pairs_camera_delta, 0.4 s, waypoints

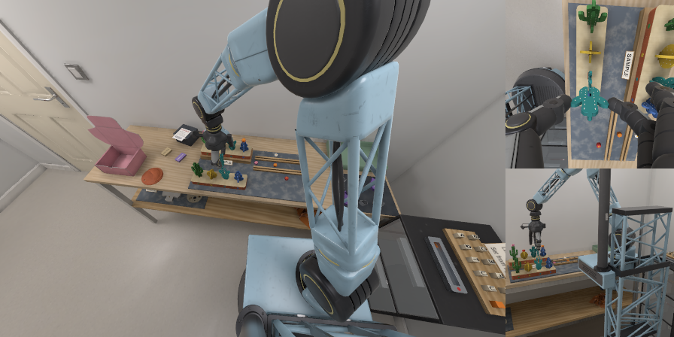R -149 -51 792, 0 58 81, 13 -81 58, 55, tips 0 -40 176, 30 94 176, 0 38 178, -30 94 176. Camera 1650, 0 -59 -81

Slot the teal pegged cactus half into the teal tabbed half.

position x=-1 y=+30 z=+45 rotation rx=+0.0 ry=+0.0 rz=+0.2 grip=-15 thumb thumb_x=+0 thumb_y=+10 thumb_z=-2 index index_x=+0 index_y=+0 index_z=+1 middle middle_x=+0 middle_y=-14 middle_z=-3 ring ring_x=+0 ring_y=+0 ring_z=+0
